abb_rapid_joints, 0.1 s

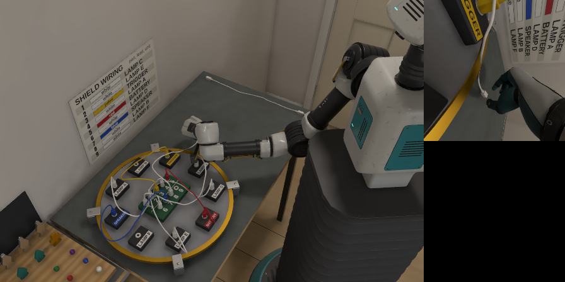R joints 17 4 71 -47 -73 28, 465 -403 38, -33 -52 -79, 84 -55 0, 13, tips 15 27 125, 15 66 125, 6 43 75, -10 40 67, -22 39 60. Torso joints 434. Base. Camera 484 681 1142, -5 -69 -72, -100 7 0
MoveAbsJ [16.6,4.0,70.7,-46.5,-73.4,27.8], vmax, fine, tool0;
g_MoveTo 13.4;
Set_thumb [15.0,26.5,124.6];
Set_index [15.2,66.3,125.3];
Set_middle [6.2,43.4,74.5];
Set_ring [-9.8,40.1,66.6];
Set_little [-21.5,39.2,59.9];
Set_torso [434.3];
Set_base [0.0,0.0,0.0];

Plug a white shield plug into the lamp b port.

MoveAbsJ [16.1,4.1,71.1,-46.3,-72.6,27.2], vmax, fine, tool0;
g_MoveTo 13.5;
Set_thumb [15.1,26.4,124.6];
Set_index [15.0,66.3,126.0];
Set_middle [5.7,43.5,73.9];
Set_ring [-9.8,40.9,66.1];
Set_little [-20.9,39.0,59.1];
